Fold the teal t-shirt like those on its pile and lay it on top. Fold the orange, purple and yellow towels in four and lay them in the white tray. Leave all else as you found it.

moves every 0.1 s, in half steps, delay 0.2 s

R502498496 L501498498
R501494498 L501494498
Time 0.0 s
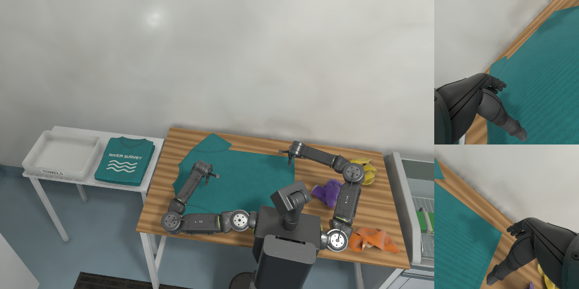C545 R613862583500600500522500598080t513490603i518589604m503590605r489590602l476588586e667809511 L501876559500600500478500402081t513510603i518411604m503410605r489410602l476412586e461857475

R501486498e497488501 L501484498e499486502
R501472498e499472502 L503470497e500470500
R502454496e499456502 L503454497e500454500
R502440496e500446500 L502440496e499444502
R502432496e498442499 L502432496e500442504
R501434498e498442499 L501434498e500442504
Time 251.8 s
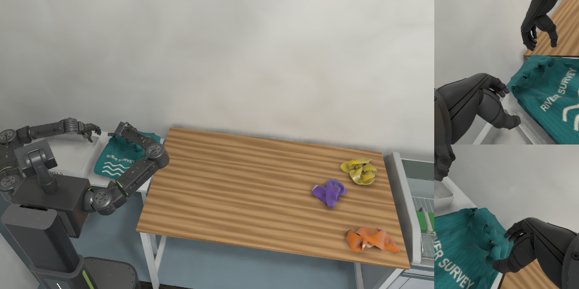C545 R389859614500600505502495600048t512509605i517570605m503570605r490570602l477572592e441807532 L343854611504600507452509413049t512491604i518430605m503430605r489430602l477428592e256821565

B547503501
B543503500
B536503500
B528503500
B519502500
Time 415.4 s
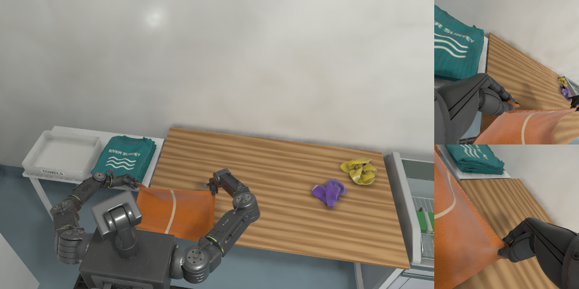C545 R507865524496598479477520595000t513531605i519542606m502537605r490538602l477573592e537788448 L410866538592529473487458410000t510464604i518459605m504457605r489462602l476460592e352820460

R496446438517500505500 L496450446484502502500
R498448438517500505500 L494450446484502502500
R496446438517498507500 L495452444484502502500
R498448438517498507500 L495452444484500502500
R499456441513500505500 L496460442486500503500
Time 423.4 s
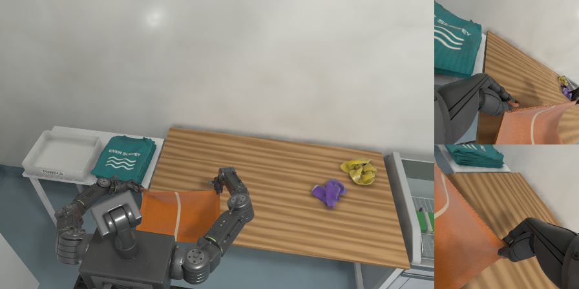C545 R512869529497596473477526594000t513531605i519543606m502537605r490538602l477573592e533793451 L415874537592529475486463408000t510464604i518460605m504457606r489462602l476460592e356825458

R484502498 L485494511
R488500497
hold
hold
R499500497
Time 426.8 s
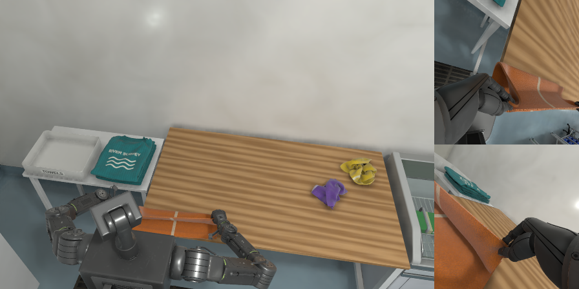C545 R508886499480589542479455587000t513532605i519544606m502537605r490538602l477573592e552826402 L410889508590514459493411455000t510464604i518460605m504457606r489462602l476460592e347822455

R504532474518502503500 L497526477485494500500
R504532476516502502500 L496526479487494499500
R503532477516500502500 L496526479487494499500
R503530477516500502500 L498524480487494499500
R505522483e447534471 L497516486
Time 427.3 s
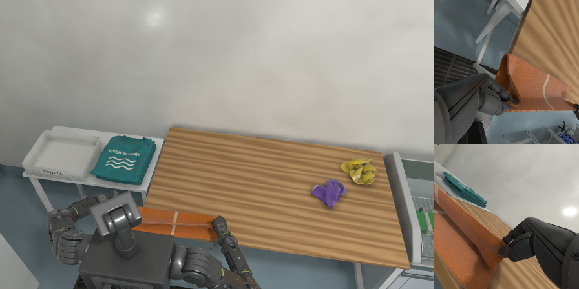C545 R509893494478582553481443580000t513532605i519544606m502537605r490538602l477573592e540841387 L409894503591510461495407465000t510464604i518460605m504457606r489462602l476460592e348824454

Re470520483
R502506494 L497504497498498499500
hold
hold
hold
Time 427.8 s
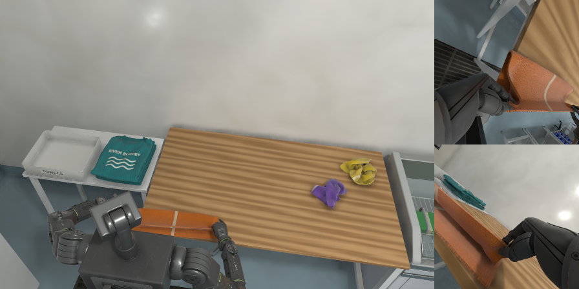C545 R509896492477578558482438577000t513533605i519544606m502537605r490538602l477573592e530848382 L409897501592508463496405469000t510464604i518460605m504456606r489462602l476460592e348826452

R500508500502500501500 L498508499498500499500
R501516498506500502500 L496516498496498500500
R503522499508500501500 L496522500494496500500
R503526499508500501500 L496522500493496501500
R503526499508500501500 L496522500493496501500
R501526498508500501500 L496522500493498501500
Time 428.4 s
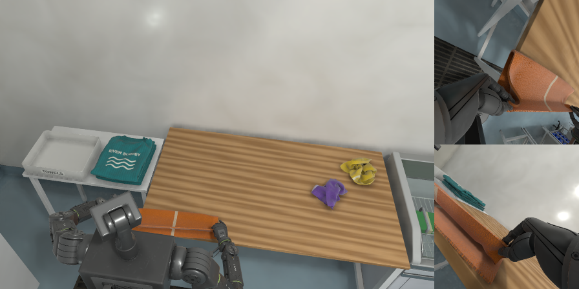C545 R509898492476577559482437575000t513533605i519544606m502537605r490538602l477573592e526850382 L409898501593507464496404471000t510464604i518460605m504456606r489462602l476460592e350827452

R500520494508500501500 L495518496494498500500
R502512490 L497514492496500500500
R501508487504500502500 L494510489496500500500
R502506486504500502500 L495506487496500500500
R500506485504500502500 L495506485496500500500
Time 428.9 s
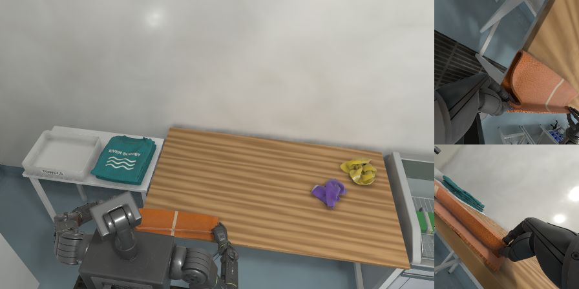C545 R509902491476574563483433572000t513533605i519544606m502537605r490538602l477573592e519853382 L409902501594505465496403476000t510464604i518460605m504456606r489462602l476460592e354830453

R502506486504500500500 L495506485m500511494
L495506487497500501500
R500502494502500501500
R501502498 Lm501511494
hold
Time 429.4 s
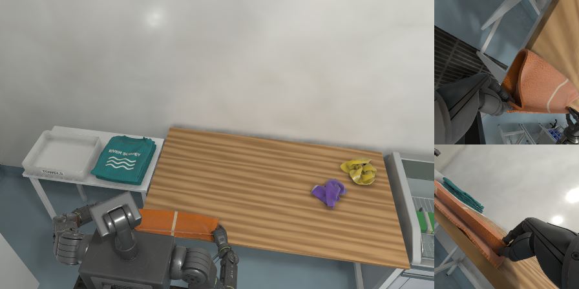C545 R509903489475572565483431570000t513533605i519544606m502537605r490538602l477573592e517854380 L408903498594504465496402478000t509464604i518460605m503457606r489462602l476460592e352830452

hold
hold
R503498503498500499500 L500500504
R502486516490500498500 L501488518509502499500
R501470529483500495500 L502474531516502498500
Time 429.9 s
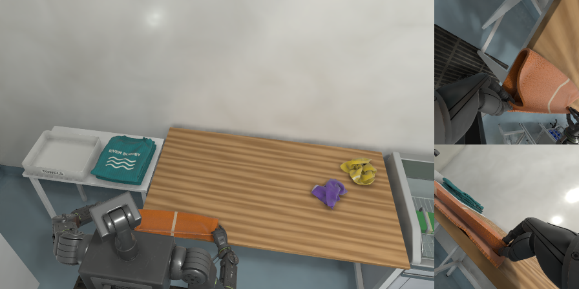C545 R509903488475572565483430570000t513533605i519544606m502537605r490538602l477573592e517854380 L408903498594504465497402479000t510464604i518460605m506457606r489462602l476460592e352830452

R501458539476498494500 L502464542522504498500
R499452543474498494500 L503458545525504497500
R498450540472500495500 L502456546525504497500e491474516
R498450540472500495500 L502454546525502497500e491474516
R502454538471500492500 L502456548525502497500e496476516
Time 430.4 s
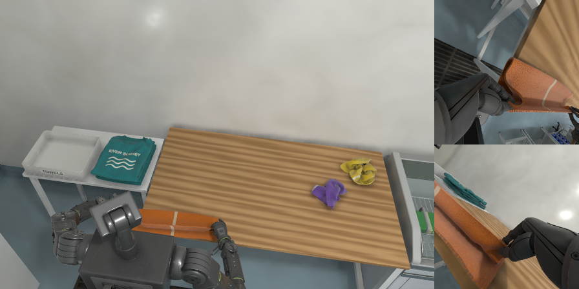C545 R508897495477580555481441578000t513533605i519544606m502537605r490538602l477573592e529848384 L409897504593507464495405468000t510464604i518460605m506457606r489462602l476460592e351828453

R507456535471500492500 L502456546525502497500
R512460538469502491500 L504460547527504498500
R515462541467502491500 L503460549527504498500
R516464546467502491500 L505462550527506498500
R514464549467502491500 L505464550527504498500
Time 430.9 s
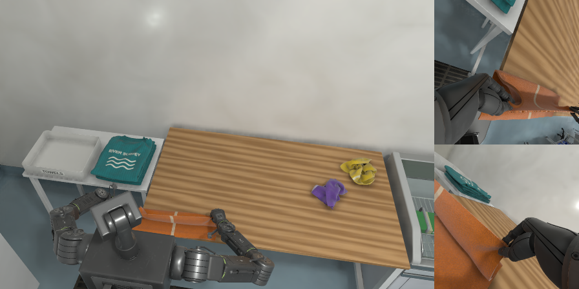C545 R507887504481590539478458588000t513533605i519544606m502537605r490538602l477573592e551826405 L410889514593513464493412452000t510464604i518460605m506457606r489462602l476460592e351824456

R513462553469502491500 L505464550527504498500
R508460553469500491500 L503466549529504499500
R508460553469500491500 L503466549528506501500
R508462549471500492500 L503468545524504499500
R509474525485502494500 L502482522511504500500
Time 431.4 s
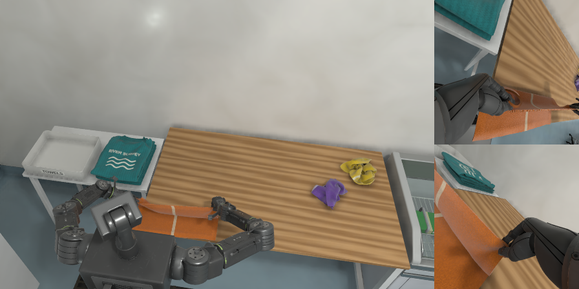C545 R509881513485597518477479595000t513533605i519544606m502537605r490538602l477573592e552803428 L411881525591519464491423437000t510464604i518460605m506456606r489462602l476460592e354822459

R509492495501502498500 L500498494497502501500
R502508468513502501500 L497510471488500504500
R501516455518500503500 L497514460483500504500
R500518452520500504500 L496518457481500503500
R501520455522500505500 L495520459480500502500
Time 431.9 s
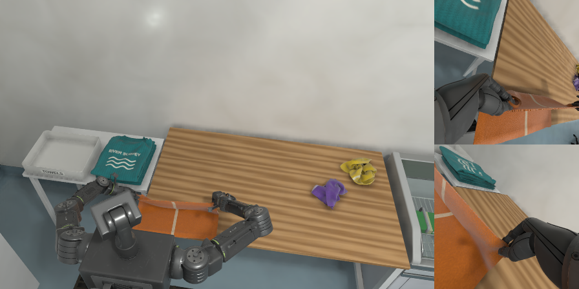C545 R509878516487598513477485596000t513533605i519544606m502537605r490538602l477573592e549793436 L411879527590521463490425435000t510464604i518460605m506456607r489462602l476460592e355821461

R501526457522500505500 L494526463480498502500e491498496
R502530460524500506500 L494530463480498502500
R502534460524502506500 L494532463482496501500
R502534460524502506500 L494534463482496501500
R502536460524500506500 L495534465482496501500
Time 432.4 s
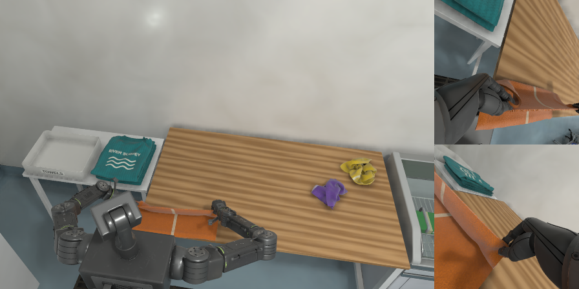C545 R509882508484595527477470593000t513533605i519544606m502537605r490538602l477573592e555808421 L410884519591517461492416446000t510464604i518460605m506456607r489462602l476460592e352821459

R501536461526500506500 L495536465480496500500
R501536461524500506500 L495536465480496500500
R502536460524502506500 L495536465480496500500
R502536460524502504500 L496534464482496501500
R504538460524502504500 L496534464482496501500
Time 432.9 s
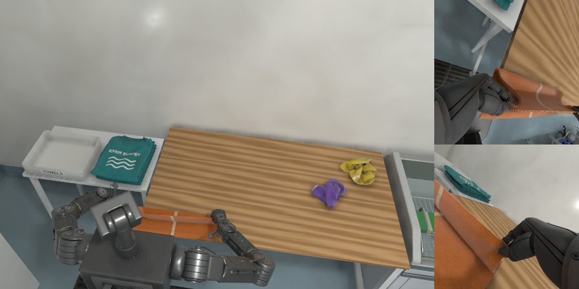C545 R508888501480589542479454586000t513533605i519544606m502537605r490538602l477573592e551826404 L410890512592512462494410457000t510464604i518460605m506456607r489462602l476460592e352824457

R505538463520502504500 L496530468485496500500
R506536466518502503500 L495528470485498500500
R504534469516502502500e408562446 L496526472487498501500
R503532471516502502500 L496526472487498501500
R502530470516502502500 L494526472488498502500
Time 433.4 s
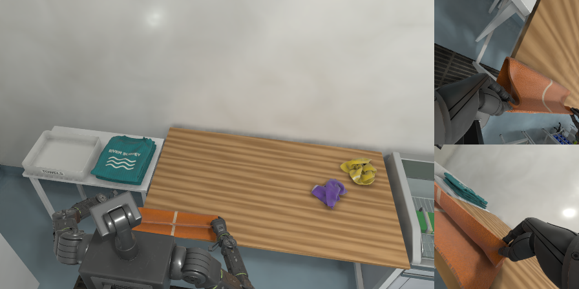C545 R508895495477581554481442579000t513533605i519544606m502537605r490538602l477573592e536844387 L409897506593508463495405468000t510464604i518460605m506456607r489462602l476460592e352827455

R502530470516502504500 L494526472488498502500
R499530471516500504500 L494524474488496502500
R498528473514500504500 L495522476488496502500
R500522480510500502500 L497518481491498501500
hold
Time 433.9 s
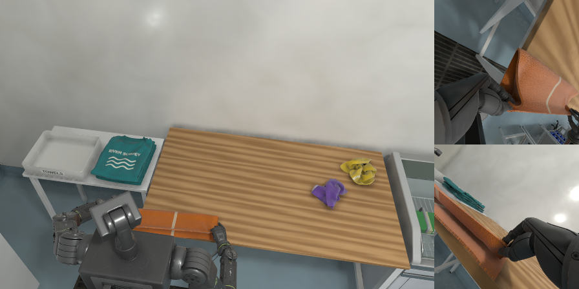C545 R508900489475574563483433572000t513533605i519544606m502537605r490538602l477573592e518853380 L408901500593505465497403476000t510464604i518460605m506456607r489462602l476460592e353829453

R502506494
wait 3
Ll500501500
Rt503527486i497483492m502496496r500503500 Lt506474487i498513494m498509495r500497501l500498500
Rt501510495i498496498m501506499r499509501l500495501 Lt504492495i499497500m498499497r500493500l499492501
Rt499493499i499505498m500516500r499517501l500489500 Lt503510500i500487501m498490500r499485501l500484501
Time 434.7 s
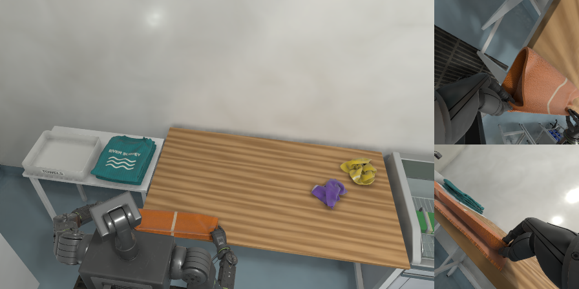C545 R508902487475572565483430570000t513533605i519544606m502537605r490538602l477573592e513855379 L408903499594505465497402479000t510464604i518460605m506456607r489462602l476460592e353830452

Rt499488500i499510499r500514501l500489500 Lt504514501i500484501m499490500r500485500
Rt499486501i499514499m499514500r500510499l501493499 Lt505514500i500482500m499487499l501491500
Ri500510500m500508500r501505499l500497499 L501502498t502509500i500485498m499485500r501493500l501495499
Rt500497500i500503500m500504500l500497499 Lt500503500i500487499m499484501l501496499
Ri500498500 Li500488499m500485502r500497500l500497499
